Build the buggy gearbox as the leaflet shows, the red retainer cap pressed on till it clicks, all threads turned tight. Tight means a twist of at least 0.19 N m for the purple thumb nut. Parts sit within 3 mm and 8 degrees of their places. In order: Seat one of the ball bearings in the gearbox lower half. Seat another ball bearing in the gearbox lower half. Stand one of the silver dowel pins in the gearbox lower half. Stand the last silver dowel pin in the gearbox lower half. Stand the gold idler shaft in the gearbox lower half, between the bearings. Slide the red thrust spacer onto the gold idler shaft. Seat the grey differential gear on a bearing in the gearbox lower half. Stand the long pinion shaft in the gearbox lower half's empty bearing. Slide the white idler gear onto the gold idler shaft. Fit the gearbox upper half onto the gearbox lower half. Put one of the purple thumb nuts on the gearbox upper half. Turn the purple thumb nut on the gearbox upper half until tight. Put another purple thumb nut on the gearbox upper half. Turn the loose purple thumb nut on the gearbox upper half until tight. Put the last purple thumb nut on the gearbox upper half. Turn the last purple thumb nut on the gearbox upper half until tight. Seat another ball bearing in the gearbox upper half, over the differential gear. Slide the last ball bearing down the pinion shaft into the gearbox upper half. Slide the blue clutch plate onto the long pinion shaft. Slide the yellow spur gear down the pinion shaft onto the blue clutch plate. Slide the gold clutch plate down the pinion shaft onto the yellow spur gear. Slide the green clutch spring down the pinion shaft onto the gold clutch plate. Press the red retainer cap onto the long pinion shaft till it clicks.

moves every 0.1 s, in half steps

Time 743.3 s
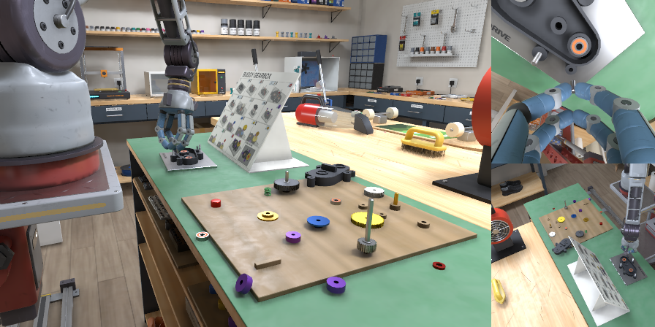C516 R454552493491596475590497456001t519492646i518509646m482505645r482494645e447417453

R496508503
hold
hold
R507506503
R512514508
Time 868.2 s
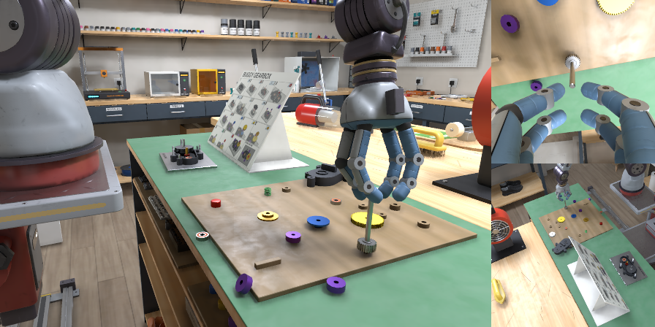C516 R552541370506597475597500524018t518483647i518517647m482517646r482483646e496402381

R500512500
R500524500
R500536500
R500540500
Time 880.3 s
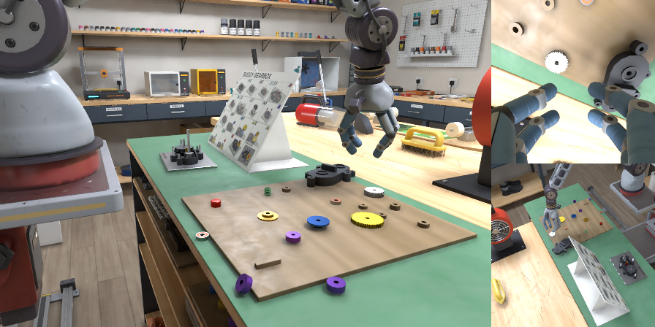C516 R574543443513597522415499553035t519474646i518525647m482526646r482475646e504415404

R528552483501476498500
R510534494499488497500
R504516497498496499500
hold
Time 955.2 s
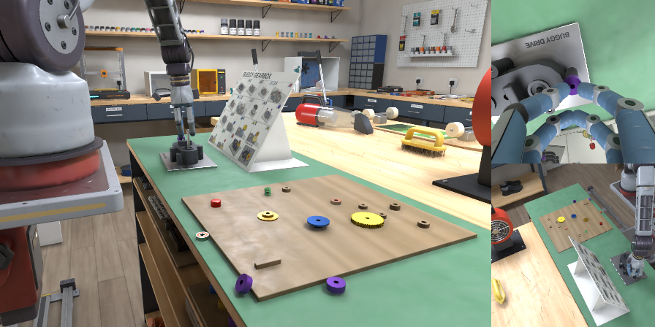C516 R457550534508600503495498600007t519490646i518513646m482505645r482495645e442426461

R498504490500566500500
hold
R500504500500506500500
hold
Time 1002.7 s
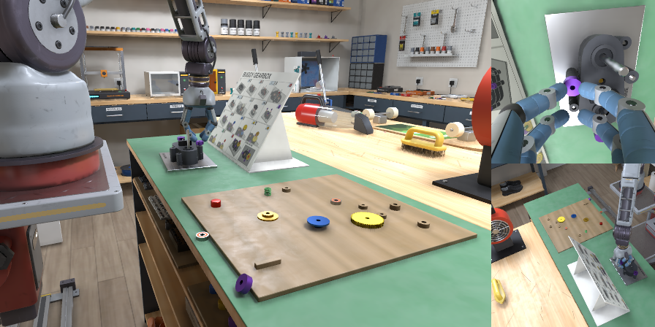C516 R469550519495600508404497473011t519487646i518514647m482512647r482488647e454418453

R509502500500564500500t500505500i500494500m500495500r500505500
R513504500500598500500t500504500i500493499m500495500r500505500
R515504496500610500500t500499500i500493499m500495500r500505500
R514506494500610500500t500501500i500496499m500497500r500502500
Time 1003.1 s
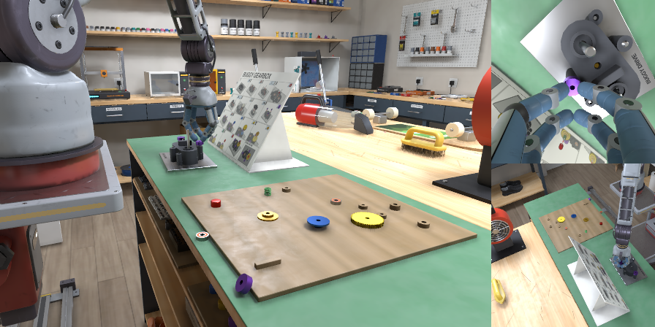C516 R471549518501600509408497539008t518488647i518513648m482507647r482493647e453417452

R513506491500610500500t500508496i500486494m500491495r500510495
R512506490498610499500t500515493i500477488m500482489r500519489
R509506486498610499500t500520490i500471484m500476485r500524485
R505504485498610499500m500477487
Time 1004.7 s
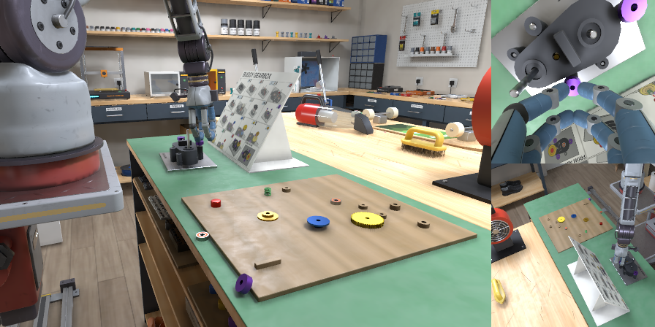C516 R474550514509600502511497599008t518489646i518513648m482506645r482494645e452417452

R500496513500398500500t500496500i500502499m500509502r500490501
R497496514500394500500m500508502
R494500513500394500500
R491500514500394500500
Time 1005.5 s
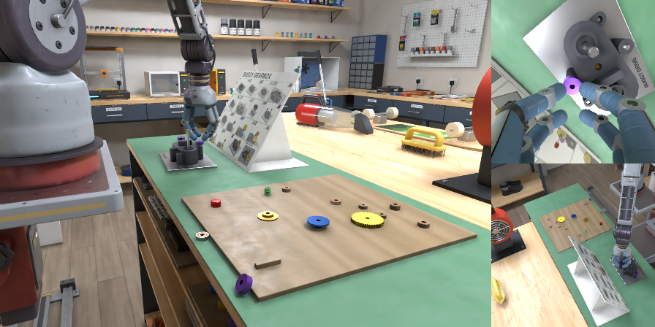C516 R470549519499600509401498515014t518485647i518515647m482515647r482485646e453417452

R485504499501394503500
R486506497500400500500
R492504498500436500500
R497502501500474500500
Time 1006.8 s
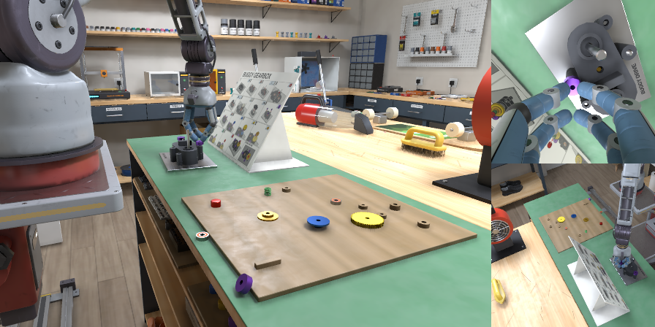C516 R471549519499600509401497514007t518490648i518513648m482508647r482491647e453417452

R512506493500608500500t500506497i500490496m500495497r500506497
R509506491500608500500t500512494i500479492m500486492r500515492
R508504488500608500500t500519491i500471486m500477486r500523486
R506504487500608500500t500521490i500469484m500476486r500524486
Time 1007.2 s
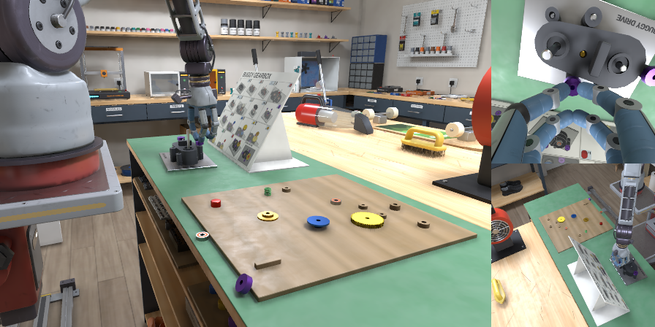C516 R474550517506600507447497585007t518490647i518513648m482505646r482494646e453417452

R504504487498608499500
R501504485498608499500r500523487
R498506486498602499500
R498506490501566498500
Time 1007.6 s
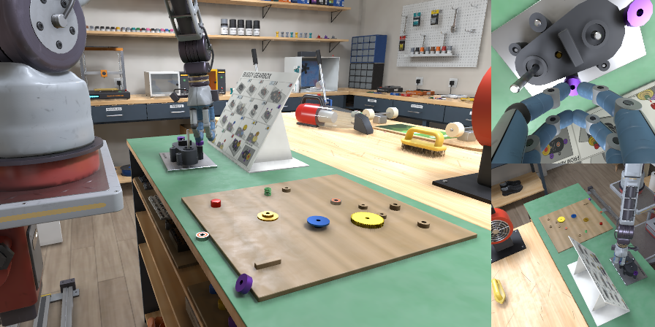C516 R474550514508600501519498598007t519490647i518513648m482504646r482494645e452417452

hold
hold
hold
R500500500t500518491i500472486m500480488r500520489
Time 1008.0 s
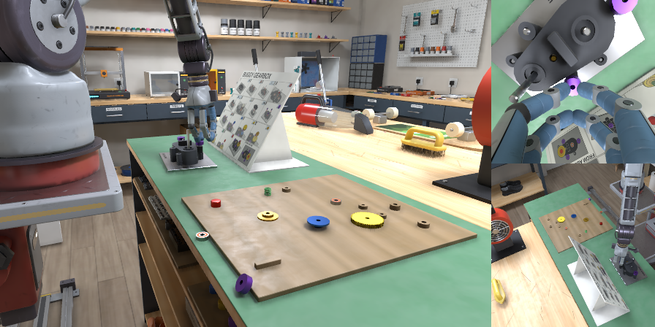C516 R474550513509600500530497595006t519490647i518513648m482504646r482494645e452417452

R500496500498494499500t500509495i500484492m500491495r500509495
R501496507500456500500t499499499i500497498m500505500r500496500
R501496512500412500500t499495500i500502499m500510501r500491501
R499496515500390500500t499495500i500503499
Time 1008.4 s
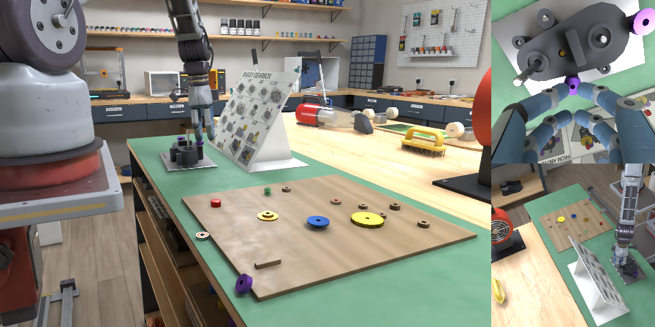C516 R474549515509600503489498599009t518487647i518513647m482510646r482489646e452416452

R497498516500386500500i500503499
R493500514501388503500i500502500
R492500512502390501500
R490502511500392500500
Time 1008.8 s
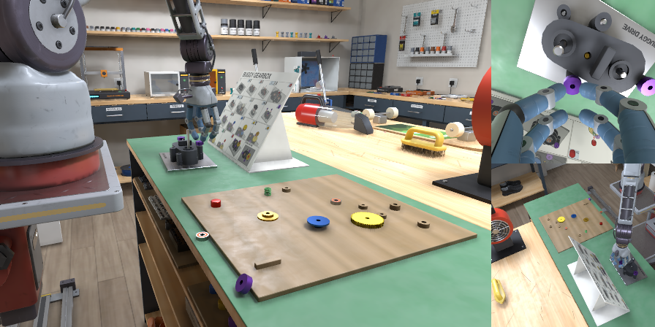C516 R473549518503600509421497561014t518485647i518515647m482515647r482485647e453416452

R488500507500392500500
R485500504500388500500
R484500501502386501500
R485504499500386500500
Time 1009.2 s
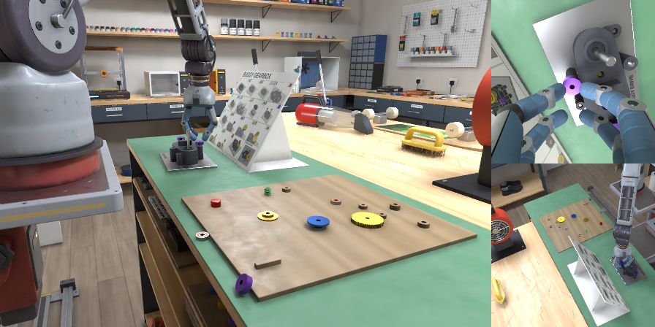C516 R469549519496600508401497485015t518485647i518515647m482515647r482485647e453417452

R487506496500390500500
R490504497500422500500
hold
R500500500500492500500
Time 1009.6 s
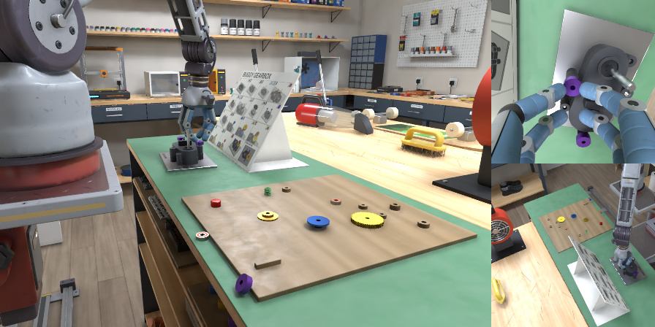C516 R468550518493600506417497444014t518485647i518515647m482515647r482485647e453418453

hold
hold
R498502499t500501500i500499500m500499500r500501500
R500502500500508500500t500505500i500495500m500496500r500504500
R505502503500546500500m500495500r500505500
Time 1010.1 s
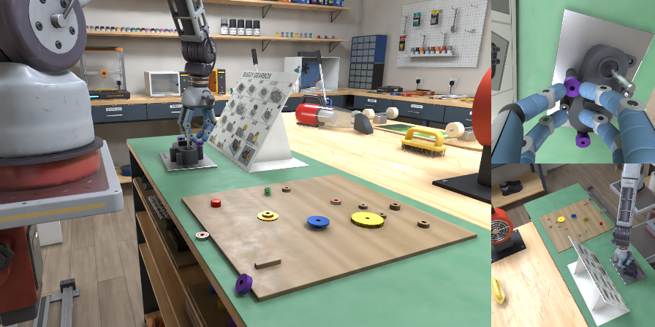C516 R467550518493600506417497445013t518485647i518514647m482514647r482486647e453418453

R511502505500588500500t500506500i500495500m500495500r500505500
R514502503500610500500t500506500i500494500m500495500r500505500
R515504501500616500500t500507499i500499499m500495500r500505500
R515504496500614500500t500502499m500495500r500505500
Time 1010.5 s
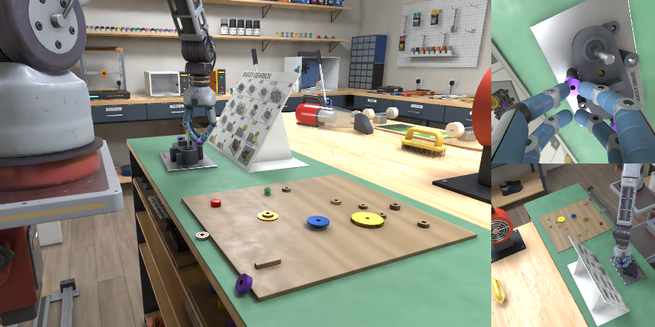C516 R471550519499600509401498512008t518490648i518514648m482508647r482492647e453417452

R513506495500612500500t501508496i500487495m500492496r500508496
R511504492500610500500t501514493i500477490m500483490r500517490
R510504489500610500500t500520490i500469485m500476485r500524485
R506504487500612500500
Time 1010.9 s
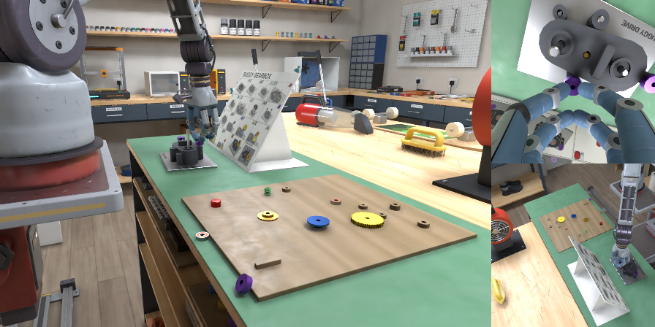C516 R473550517505600507439497579007t519490647i518513647m482505645r482495645e453417452

R504504487500614500500i500470484m500478487r500522487
R501504485500616500500
R499504484498612499500
R498504490498578499500
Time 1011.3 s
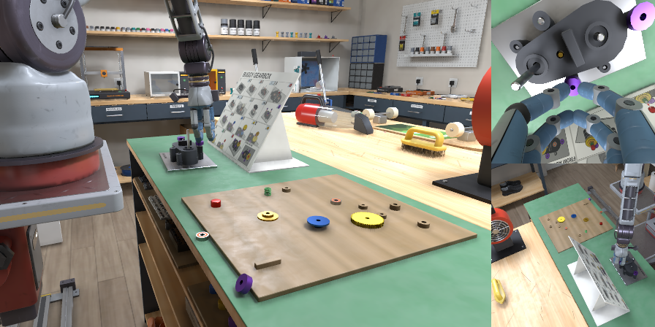C516 R474550514508600502506497600007t518490647i518513648m482505645r482495645e452417452

R498504495498536499500
hold
hold
R500500500
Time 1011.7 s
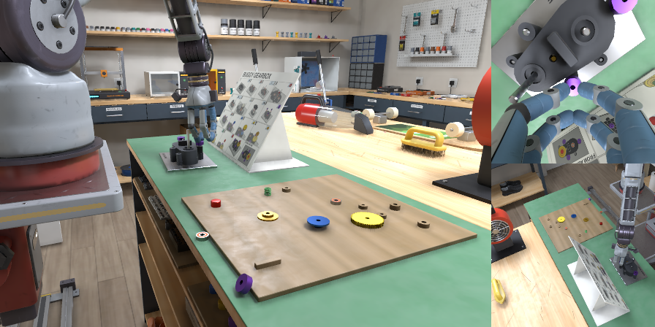C516 R474550513509600500531498595007t518489647i518513648m482505645r482495645e452417452

R500496500500492500500t500516492i500475488m500483491r500517491
R502496505500456500500t500506496i500488494m500496497r500504497
R501496512500416500500t500497499i500499499m500507501r500493501
R499496515500396500500t500495500i500502499m500510501r500491501
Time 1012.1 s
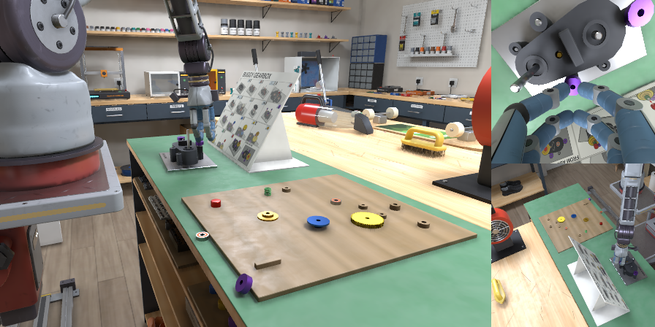C516 R474550514509600501510498599007t519490647i518513648m482506645r482494645e452417452

R496496513502392501500t500494500
R493500514502392501500t500497500m500505501r500495501
R492500512500390500500
R490502511500390500500
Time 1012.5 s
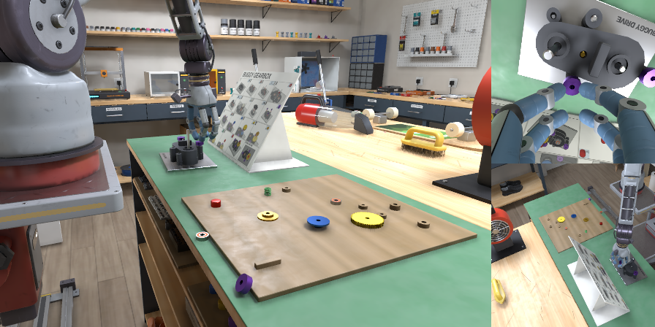C516 R473549518504600508430497571014t519484646i518515647m482515647r482486647e452416452

R489500508502390501500
R486500506502392501500
R485500504500392500500
R485504499500390500500
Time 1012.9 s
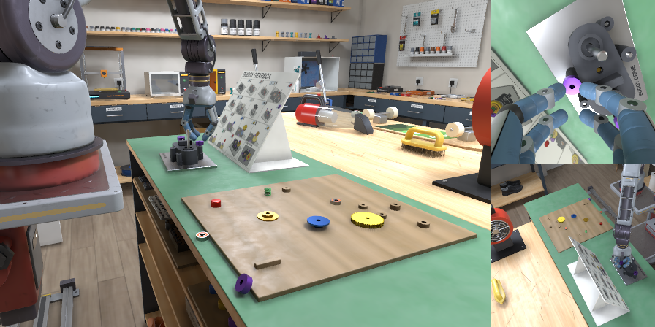C516 R470549519497600509400497501014t519485646i518515647m482515647r482485647e453417452

R486506497500398500500
R492504498500434500500
hold
hold
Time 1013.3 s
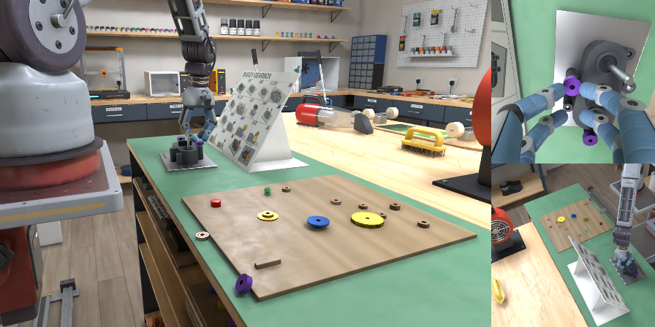C516 R468550519494600506411497454014t519485646i518515647m482515647r482485647e453418453

hold
Rt500503500i500496500m500496500r500504500
R503502499500506500500t500504500i500495500m500495500r500505500
R506502501500544500500t500504500i500495500m500495500r500505500
R513502502500584500500t500504501i500499500m500494500r500505500
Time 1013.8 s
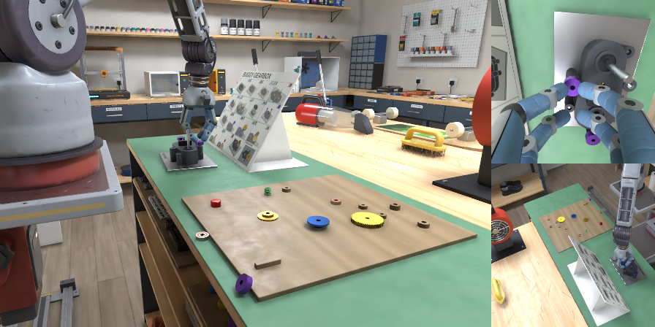C516 R468550518494600507407497465009t519488646i518513647m482511647r482489647e454418453

R515504501500604500500t500504500m500494500r500505500
R516504499500610500500t500499500i500499499m500494500r500505500
R513504495500610500500t500506497i500488495m500492496r500508496
R512504493500610500500t500512494i500478490m500483490r500517490
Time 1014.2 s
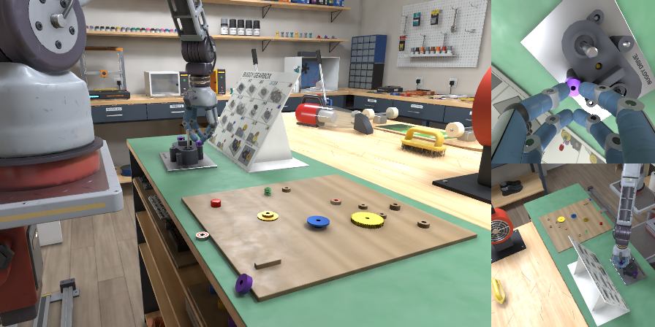C516 R472550518501600509408497539009t518489646i518514647m482506647r482493647e453417452

R512504490500610500500t500518491i500471485m500476485r500524485
R510504489500612500500m500477486
R508504488498612499500
R504504487498610499500
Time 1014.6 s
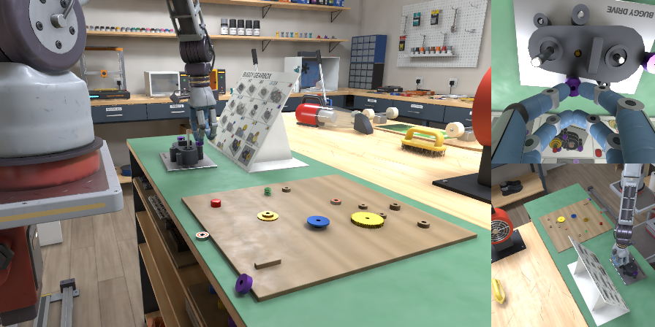C516 R474550516506600505463497593008t518489646i518514647m482505645r482495645e453417452

R503504486499610497500
R501504485499604497500
R501504489500566500500
R502504496500526500500
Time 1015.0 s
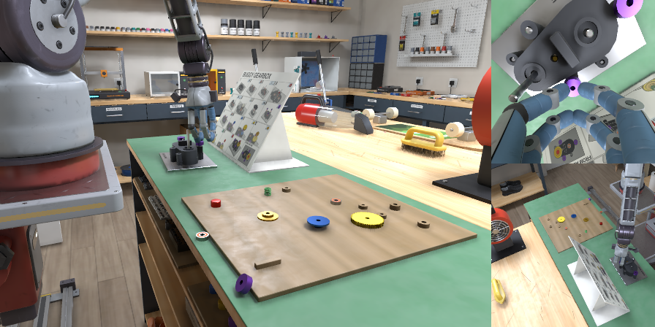C516 R474550513508600500528497596008t518489646i518514647m482505645r482495645e452417452

hold
hold
R503500499m500478487r500522487
R503496499498494499500t500513494i500478490m500485492r500515492
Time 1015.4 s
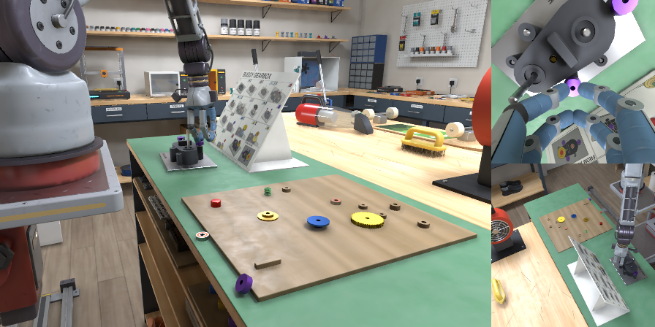C516 R474550513508600500530497595008t518489646i518514647m482505646r482495645e452417452

R502496505501456498500t500504498i500491496m500499498r500501498
R504496511501416498500t500497500i500500499m500509501r500492501
R502496514500394500500t500496500i500502499m500510501r500491501
R497496514500390500500t500495500
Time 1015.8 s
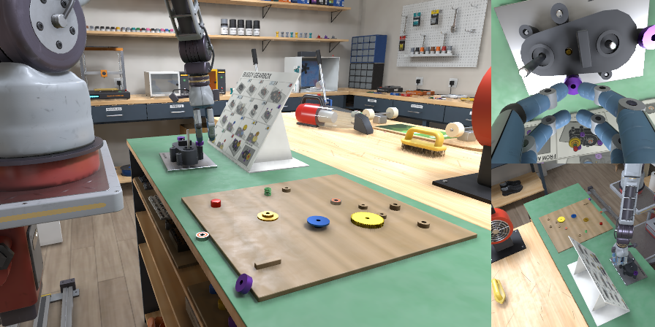C516 R474549516507600505471497596012t519486646i518514646m482513646r482488646e452417452

R493498514500390500500
R491500514500390500500t500499500m500501500
R490502511502390501500
R488500507502390501500
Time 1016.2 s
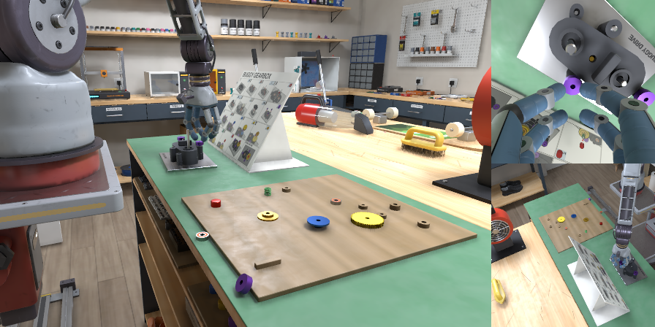C516 R472549518502600509412497547015t519484646i518515646m482515646r482485646e453417452

R487500505500390500500t500501500
R485502504500390500500
R485504499500390500500
R486506497500396500500
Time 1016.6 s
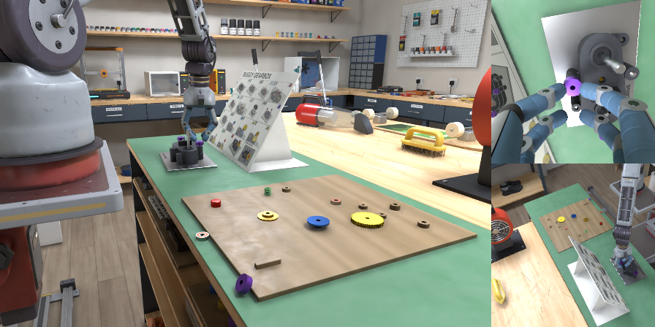C516 R469550518495600507405497470014t519485646i518515646m482515646r482485646e453418452

R492504498502434501500
R496502498502474501500
R499500497500496500500
R500500500
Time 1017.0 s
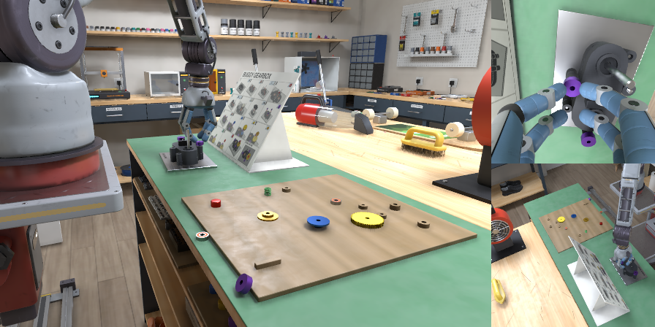C516 R468550518493600507413498451014t519485646i518515646m482515646r482485646e454418453

hold
Rt500501500i500499500m500499500r500501500
R499502502t500504500i500496500m500495500r500504500
R499502502500506500500
R505502503500544500500t500504500i500496500m500495500r500505500
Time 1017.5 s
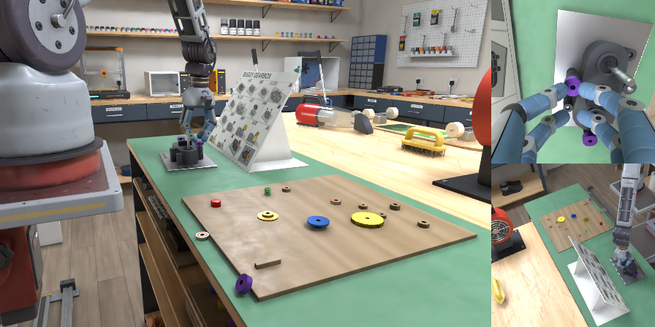C516 R468550519494600507410498456010t519487647i518514646m482511647r482488646e454418453

R512502503500584500500t500505500i500495500m500495500r500505500
R515504501500606500500t500505500i500501500m500495500r500505500
R514504498500612500500t500505500m500495500r500505500
R513506495500612500500t500506500r500504500
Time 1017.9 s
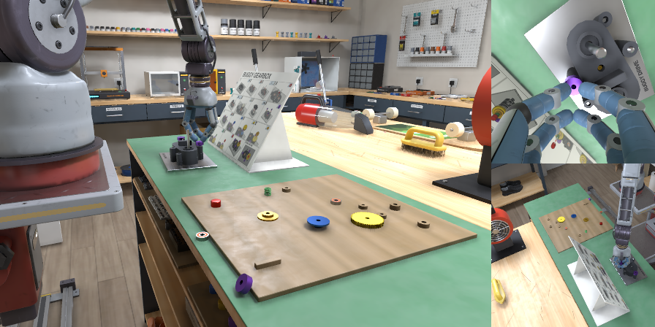C516 R472550519500600509404498528007t518491647i518515647m482507647r482493647e453417452

R511506492499612502500t500504498i500492497m500495497r500505497
R509506491499612502500t500511494i500482493m500485492r500515492
R508506488500612500500t500517490i500474488m500477486r500523486
R503504488501612498500t501518490i500479489m500476485r500524486
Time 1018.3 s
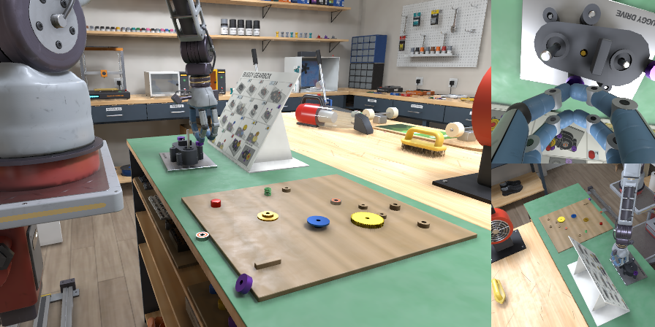C516 R474550516506600506453498588000t518492646i518503643m482505646r482495646e453417452

R501504489501612498500i500484491m500476486
R499504488500612500500
R498504490500604500500t500517491
R497502496501568498500
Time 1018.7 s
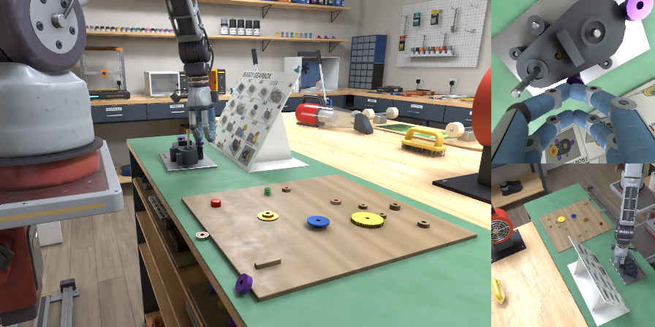C516 R474550513508600499525499597000t518492646i518502642m482505645r482495645e452417453

R499502502503528499500
Rt500511495i500493497m500485493r500515493
Rt500503499i500503502m500495498r500504498
Rt500501499i500506502m500499499r500501499
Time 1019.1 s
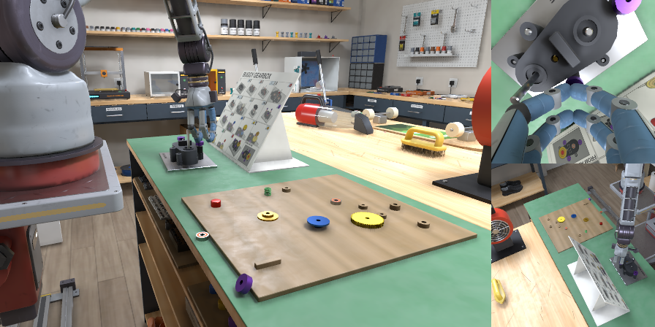C516 R474550513508600500530498595000t518492646i518503643m482505646r482494646e452417453

R503500504t500499499i500507502m500502499r500498499
R501496503t500496500i500509502m500507500r500494500
Rt500494501i500508502m500510501r500491501
hold
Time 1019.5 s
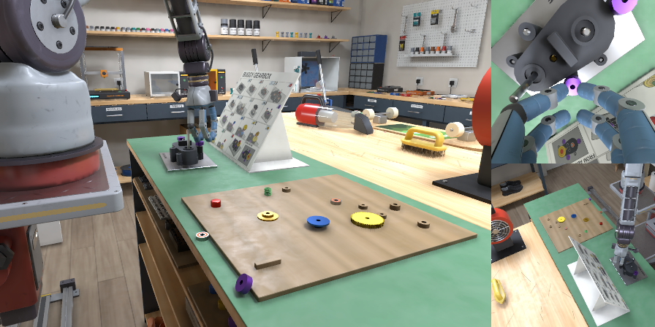C516 R474550513509600500530497595009t518488646i518512646m482511646r482489646e452417452

hold
R502500501500492500500
R501500507500456500500
R501500512500414500500m500499500
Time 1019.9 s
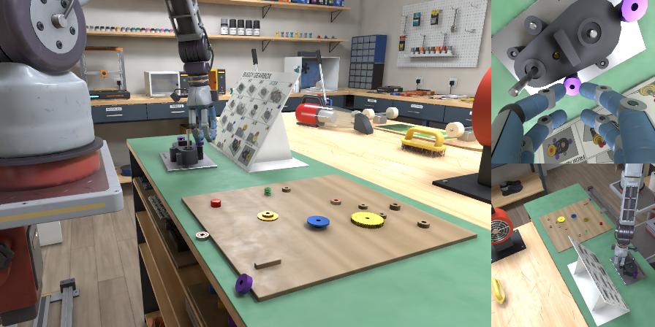C516 R474550514509600502510497599014t518485647i518515646m482516647r482484647e452417452

R499500515500392500500
R497500514500388500500r500501500
R493500514502390501500
R491500514502392501500
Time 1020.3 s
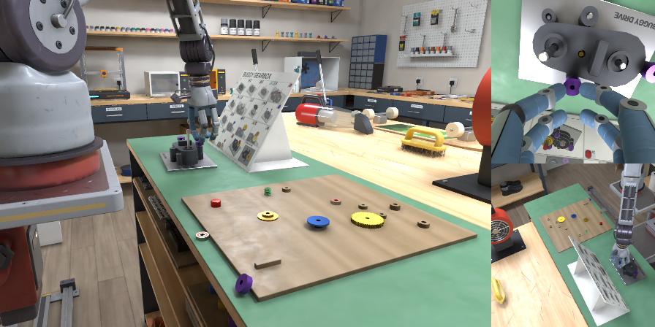C516 R473550517504600508435497576014t518485647i518515646m482515647r482485647e453417452

R490500511500392500500
R488500507500392500500
R487500505502390501500
R486500502502388501500
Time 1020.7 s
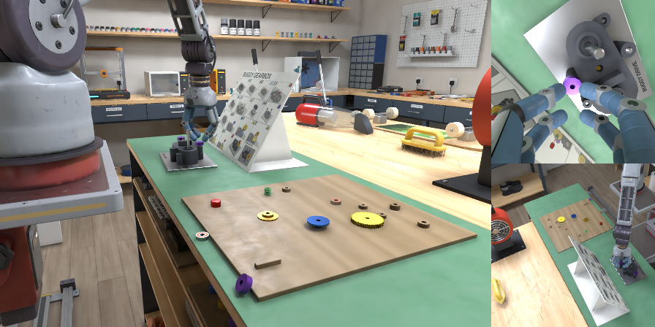C516 R471550519499600509402497518014t518485647i518515646m482515647r482485647e453417452

R485502499500386500500
R484506497500390500500
R490506497500424500500
R496502498500466500500
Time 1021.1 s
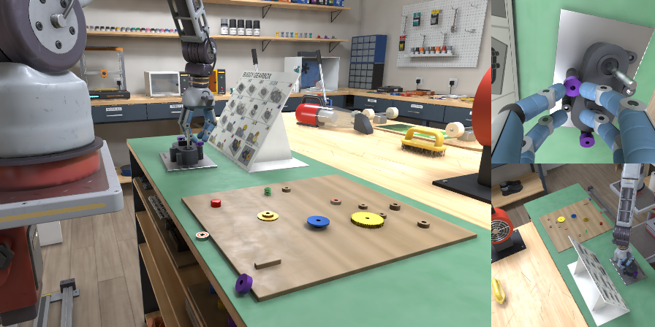C516 R468550518493600506415497447014t518485647i518515646m482515647r482485647e454418453

hold
hold
R500502500t501501499i500499500m500499500r500501500
R500502500500508500500i500496500m500495500r500504500
